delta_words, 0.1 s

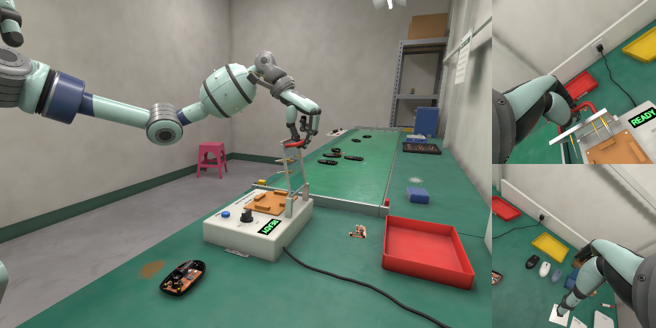R -240 -49 267, 0 100 0, 87 0 -49, 96, tips 15 -12 123, 21 106 124, 4 106 125, -13 107 122. L 141 119 696, 2 100 -2, -87 3 50, 0, tips 16 -39 123, 18 -52 124, 6 -44 65, -10 -41 57. Camera 349, 0 24 97, 100 0 0

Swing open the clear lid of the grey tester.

R right 0 L right 24 down 3 near 14 tipaway 2 tipleft 2t501488495i501511495m500500498r500500499
